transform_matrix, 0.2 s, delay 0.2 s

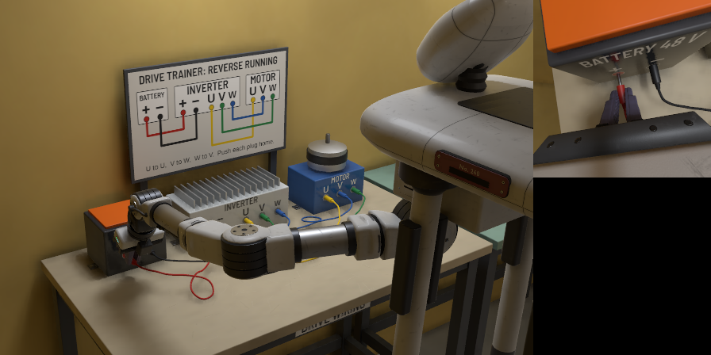R 849 362 60, 50 -1 -87, -1 -100 0, 12. Base. Camera -596 982 942, 75 -53 -39, -58 -82 1
matrix: 0.869 -0.011 0.495 0.849 -0.008 -1.000 -0.010 0.362 0.495 0.004 -0.869 0.060; gripper: 0.012
base: 0.000 0.000 0.000

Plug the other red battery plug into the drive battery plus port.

matrix: 0.868 -0.010 0.496 0.861 -0.007 -1.000 -0.009 0.363 0.496 0.004 -0.868 0.060; gripper: 0.000
